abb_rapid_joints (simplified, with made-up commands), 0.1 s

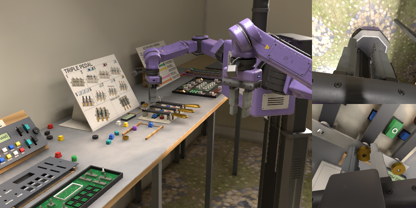R joints 129 87 46 122 57 102 -1, 404 -374 69, 0 0 -100, -5 100 0, 23. L joints 100 103 113 123 1 -163 -44, 308 441 264, 0 0 -100, 61 -79 0, 27. Torso joints 688. Base. Camera 736 1379 597, -19 -94 -30, -98 20 0
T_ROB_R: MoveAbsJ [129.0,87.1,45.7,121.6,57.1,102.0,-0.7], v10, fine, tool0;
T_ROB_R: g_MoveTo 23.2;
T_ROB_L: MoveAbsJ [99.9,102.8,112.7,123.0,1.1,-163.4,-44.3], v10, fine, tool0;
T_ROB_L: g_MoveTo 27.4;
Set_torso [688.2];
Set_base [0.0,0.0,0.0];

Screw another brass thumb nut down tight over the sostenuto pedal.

T_ROB_R: MoveAbsJ [128.5,86.8,46.1,121.3,57.4,101.7,32.4], v20, fine, tool0;
T_ROB_R: g_MoveTo 13.9;
T_ROB_L: MoveAbsJ [99.9,102.7,112.6,123.0,1.0,-163.4,-44.3], v10, fine, tool0;
